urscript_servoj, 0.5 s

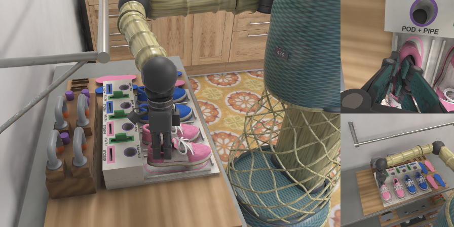R joints 88 22 91 101 -93 -83 109, 710 109 107, 5 13 -99, -50 -86 -14, 6. Torso joints 577. Base. Camera 971 645 721, -37 -69 -63, -88 47 0
servoj([1.5373, 0.3851, 1.5944, 1.7544, -1.6265, -1.4522, 1.8958])
rq_move(241)
set_torso([0.577])
set_base([0.000, 0.000, 0.0000])

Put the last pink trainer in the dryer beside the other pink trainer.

servoj([1.5132, 0.4028, 1.5933, 1.7609, -1.6466, -1.4447, 1.8669])
rq_move(240)
set_torso([0.583])
set_base([0.000, 0.000, -0.0003])
